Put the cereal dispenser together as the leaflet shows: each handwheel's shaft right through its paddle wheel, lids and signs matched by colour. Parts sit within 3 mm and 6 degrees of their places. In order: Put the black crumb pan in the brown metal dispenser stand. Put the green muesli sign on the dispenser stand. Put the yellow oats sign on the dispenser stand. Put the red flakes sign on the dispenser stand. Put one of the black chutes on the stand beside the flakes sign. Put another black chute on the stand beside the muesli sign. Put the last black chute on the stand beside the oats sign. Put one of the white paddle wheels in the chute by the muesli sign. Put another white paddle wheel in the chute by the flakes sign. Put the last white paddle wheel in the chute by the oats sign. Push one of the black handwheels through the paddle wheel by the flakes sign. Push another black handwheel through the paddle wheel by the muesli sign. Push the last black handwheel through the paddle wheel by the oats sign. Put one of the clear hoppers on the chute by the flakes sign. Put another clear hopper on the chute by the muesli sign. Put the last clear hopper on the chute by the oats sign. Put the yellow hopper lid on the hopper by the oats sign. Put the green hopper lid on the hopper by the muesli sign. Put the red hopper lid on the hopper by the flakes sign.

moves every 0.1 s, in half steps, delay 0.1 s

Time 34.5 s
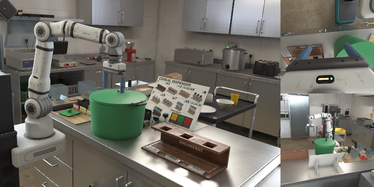C514 R470578580500600501429500570110e384516613

hold
R500494500
R500482500e500482500
R500466500e500464500
R500450500e500452500
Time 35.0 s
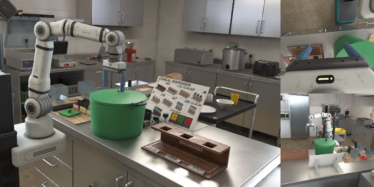C514 R470574580500600501429500570110e384513613

R500444500e500454500
R500446500e500456500
R500452500e500456500
R500458500e500456500
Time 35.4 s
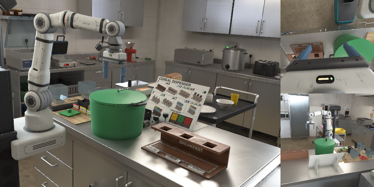C514 R470564580500600501429500570110e384504613

R500458500e500456500
R500462500e500456500
R500470500e500458500
hold
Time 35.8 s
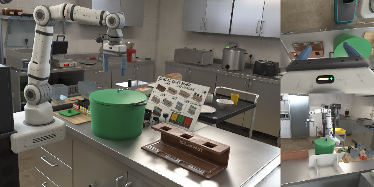C514 R470556580500600501429500570110e384495613

hold
hold
hold
hold
R488510525
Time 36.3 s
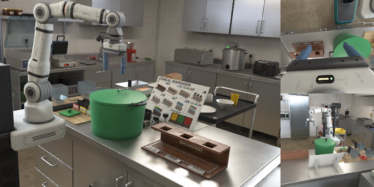C514 R470556580500600501429500570110e384494613

R477520554
R463530583
R456534598
R455540602
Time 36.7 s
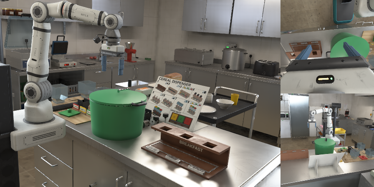C514 R465560591500600500429500570110e375493617

R453540602502502500460
R453540602502502500460
R453540602502500500460
R453542604502500500460
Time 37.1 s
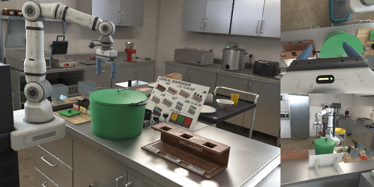C514 R457568609500600500429500571101e367493619

R453540602502500500460
R454538594502500500460
R459534584502500500460
R468526567502500500460
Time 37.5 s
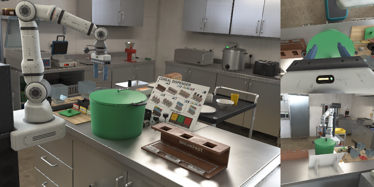C514 R447577631501600500429500571061e358494617

R473522555502500502462
R469524561
R462532577
R456538594
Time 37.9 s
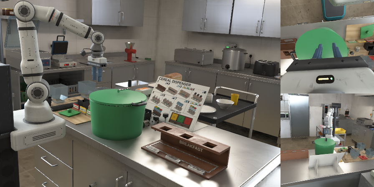C514 R440582644500600501429499571025e358494615

R452542600
R451544603
R449544603
R449544603502500500500
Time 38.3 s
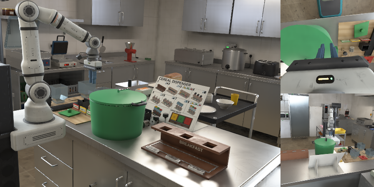C514 R431591663500600500429500571018e363493615

R448544601
R450544601
R452542596
R459536584
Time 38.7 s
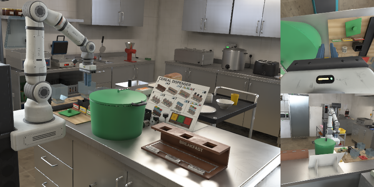C514 R421599683500600500429500571018e371493623

R466530569
R471526561
R469528565
R463534579
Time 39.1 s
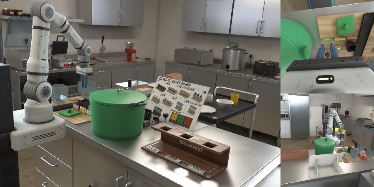C514 R414606697500600500429500571018e376494633

R454542592
R448546599
R448546601
R448546601
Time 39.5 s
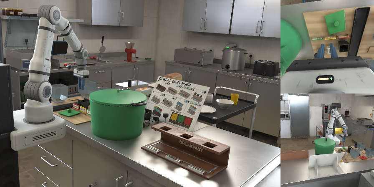C514 R405614715500600500429500571018e379498649

R448544601
R448546599
R450544597
R455542586
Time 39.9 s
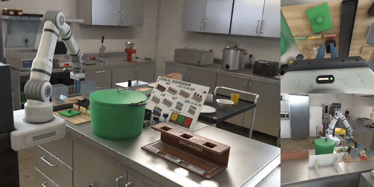C514 R395623735500600500429500571018e379506668

R462538573
R474532550502502500500
R486526529
R495518510
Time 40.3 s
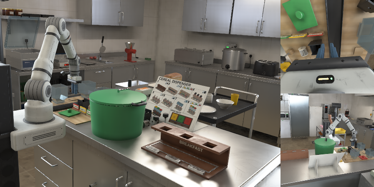C514 R388630748500600500430500571018e377512678

R498510504
R500504500
hold
hold
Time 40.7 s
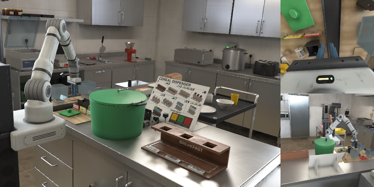C514 R388632749500600501430500571018e377513679

hold
hold
R506514496500498500500
R509528493
R510548495
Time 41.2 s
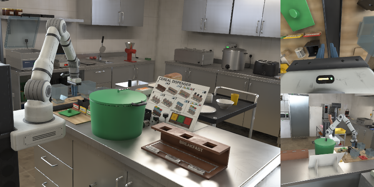C514 R388634748500600501430500571018e377513679

R504560498
R500568498
R498568500
R500556500
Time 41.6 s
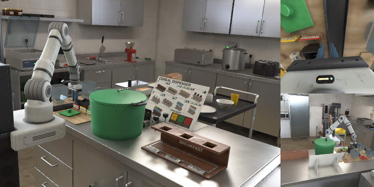C514 R389647748500600501430500571018e379520687

R500544500
R500522500
R500508500
hold
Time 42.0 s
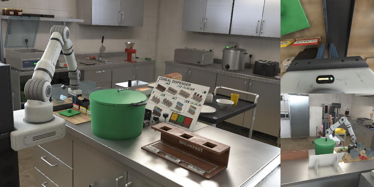C514 R389653748500600501430500571018e380523690

R500500498500500500482
hold
hold
R500498500
hold
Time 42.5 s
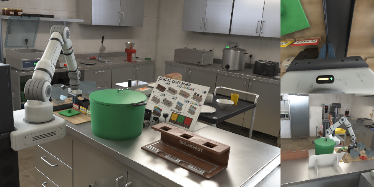C514 R389653748500600501430500571003e380523690

hold
hold
hold
R498478500
R496450498500500500500
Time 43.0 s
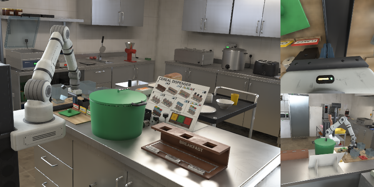C514 R389652748500600501430499571002e380522689

R486414495504500500500
R477394486508500501500
R476388480508502501500
R487396467508506501500
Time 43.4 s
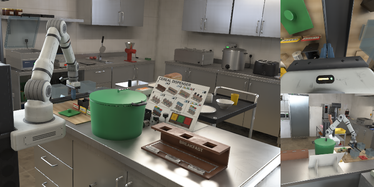C514 R386636746500600505429497571002e377514680

R513406441508512501500
R539412414510518499500
R557420395510524499500
R565430390510526497500
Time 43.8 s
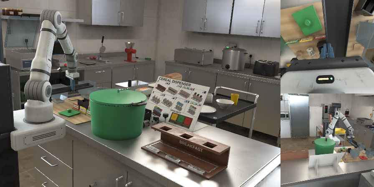C514 R391615730501599512438491578002e376499653

R571442388508526497500
R575448387508526497500
R578452385506526497500
R578454385506526497500
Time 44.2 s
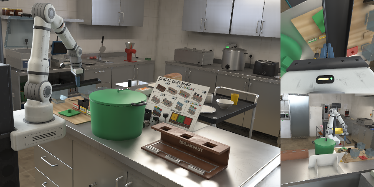C514 R405605708505598518453486587002e372494628

R580458383508528499500
R582460383508528499500
R582460383508528499500
R582462385508526497500
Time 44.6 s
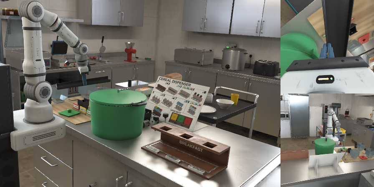C514 R421597685508597523470481593002e362494612

R582462383508526499500
R582462383508528499500
R584462382508528501500
R584466382506526501500
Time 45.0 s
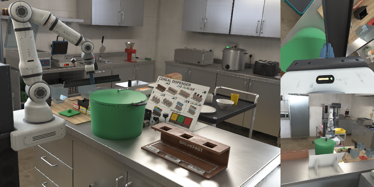C514 R436589662513595528487474596002e352495612

R584472380506526501500
R586478380506526503500
R588488380506528505500
R590496380507526507500
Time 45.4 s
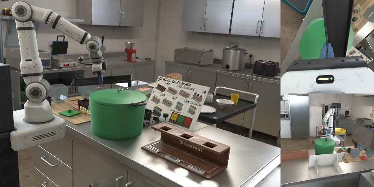C514 R453584638516594531504468595002e359494619

R590506380505526510500
R588514380503526510500
R588524382501526510500
R588530384501524512500
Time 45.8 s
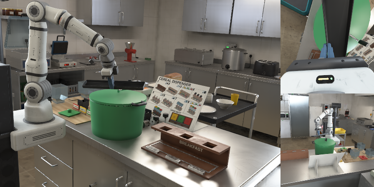C514 R470586615514594531523466591002e379494617

R588536384501524514500
R588542384499524514500
R589550388499524512500
R589554392497524512500
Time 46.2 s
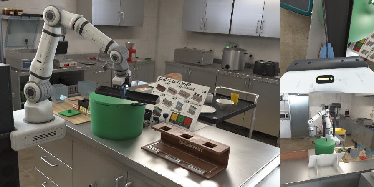C514 R487594593510595530540469586002e402500606

R591560396497524510500
R594566402495522508500
R595576410495520506500
R595584418494520504500
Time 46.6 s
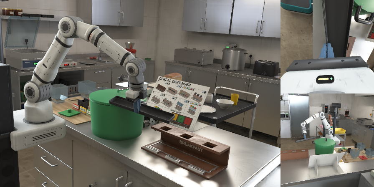C514 R502604576508596526554474580002e418509597

R594594428494518501500
R595600438492516497500
R594606448492514495500
R593608456492514495500
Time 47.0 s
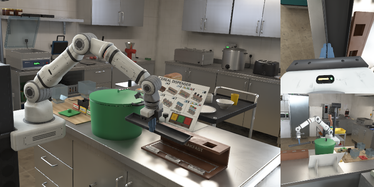C514 R523624561510597521564478574002e440532585

R585602465492512495500
R574586474494510495500
R545554486496504494500
R520524494498502496500
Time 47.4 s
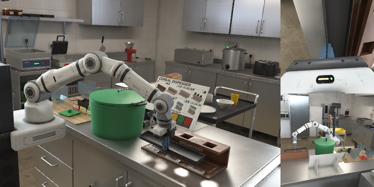C514 R537641555514598516568479570002e451550582

hold
hold
hold
hold
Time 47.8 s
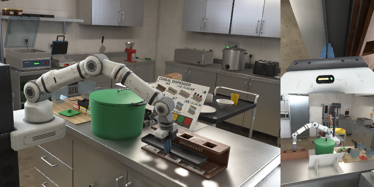C514 R538642555514598515568479570002e451550582

R517510509
R536522517500502498500
R540524523
R530514522
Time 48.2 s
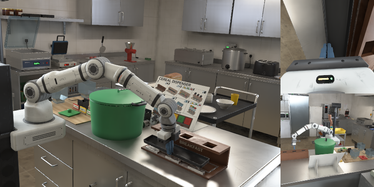C514 R542644557515598515568479570002e453553582

R515502515
R509500509
R504500504
hold
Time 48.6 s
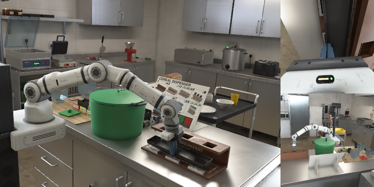C514 R545645560515598515568479570002e455557584

hold
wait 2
R513504513498500500500
R526508526
R531510530
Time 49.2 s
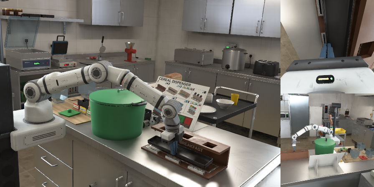C514 R548646562515598514569479570002e457560585

R524506522
R513502511
R507500507
hold
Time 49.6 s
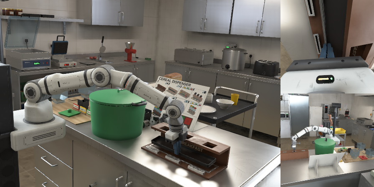C514 R551647565515598514569479570002e459563587

hold
hold
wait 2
R502502500496502502500
R502506500494502504500
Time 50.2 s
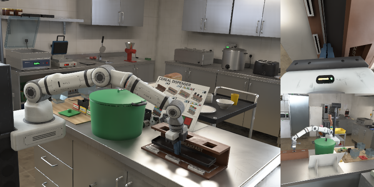C514 R551647565515598514569480570002e459563587

R502508502495500506500
R500510500495500506500
R500510498
R500514500
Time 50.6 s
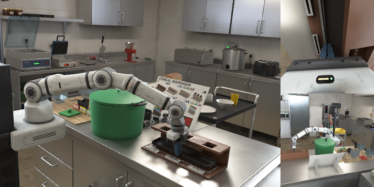C514 R552650565511599509570486570002e460567588

R500512500
R500508500
R500502500
hold
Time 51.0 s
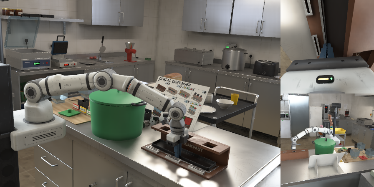C514 R552651565511599510570486570002e461568588

hold
hold
hold
R500500500500500500514
R500500500500500500511
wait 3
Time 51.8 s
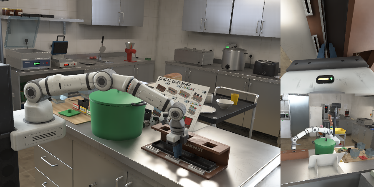C514 R552651565511599510570485570013e461568588

hold
R494476495
R485450489
R471428492
R454426506
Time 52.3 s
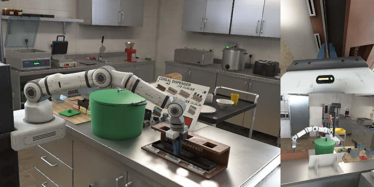C514 R549644564511599510570485570013e458561588

R436422526500498498500
R417420543
R406422556498500498500
R405428562498500500505
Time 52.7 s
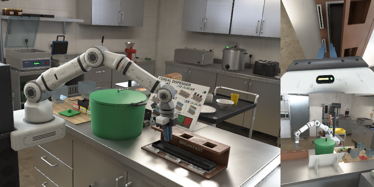C514 R534628571513599509569485570013e446535593

R407434566498500500500
R405438568498500500500
R406440570496500498500
R406440570494500499500
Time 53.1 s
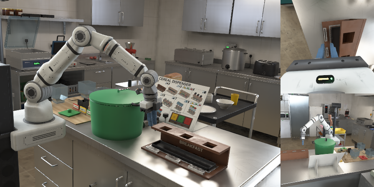C514 R515616585514599507569485571018e428514603

R406442572
R406444574496500500500
R406444574496500500500
R408446578494500501500
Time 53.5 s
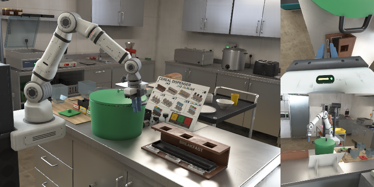C514 R496605599515599503569487571018e408501612

R408450580494500501500
R409454582494500499500
R409460586
R410466592496500500500
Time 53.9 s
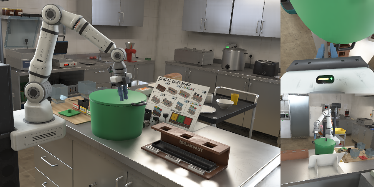C514 R477596616517599499569489571018e386495619

R414474596496502500500
R416480599494502501500
R418486601496500500500
R420494603496500500500
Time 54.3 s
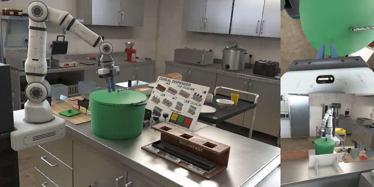C514 R460592635517598495570492571018e370493619

R430500598
R441504587498500502500
R456504570498500502500
R463506559498500502500
